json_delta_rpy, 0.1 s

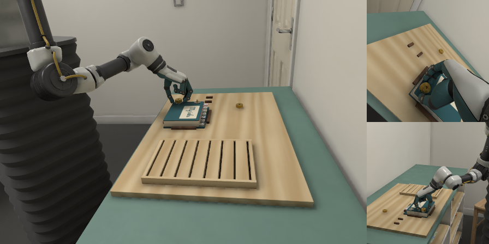R 346 -379 63, 0 -1 -100, 69 -72 0, 32, tips 16 22 125, 24 70 125, 6 70 126, -10 41 60, -22 40 55. Base. Camera -333 -1018 404, 67 61 -43, 64 -76 -9

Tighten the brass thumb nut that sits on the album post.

{"arm": {"rotation": {"roll": -0.1, "pitch": 0.0, "yaw": 11.9}, "grip": 0.33, "ring": {"ring_x": 0.0, "ring_y": -1.2, "ring_z": 2.1}}}
